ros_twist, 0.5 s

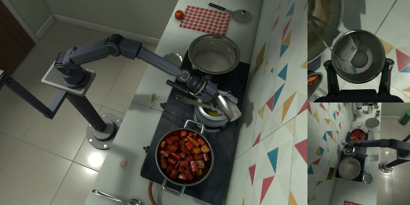R 886 27 298, 91 -12 -39, 40 41 82, 64. Camera 767 -422 1093, -20 41 -89, 94 35 -6

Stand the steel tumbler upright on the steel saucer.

twist: {linear: {x: -0.001, y: 0.020, z: 0.008}, angular: {x: -0.52, y: -0.05, z: 0.19}}
gripper: {position: 0.055}
